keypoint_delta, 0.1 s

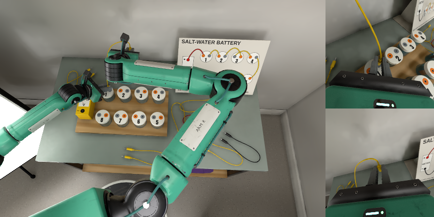R -131 745 565, 11 59 80, 99 0 -13, 11. L -260 942 498, 56 65 51, 67 1 -74, 11. Base. Camera 1062, 1 93 38, 100 -1 0

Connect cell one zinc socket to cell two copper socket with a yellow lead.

R500500501511501498490501501 L500503500493501508508501493 B500500500
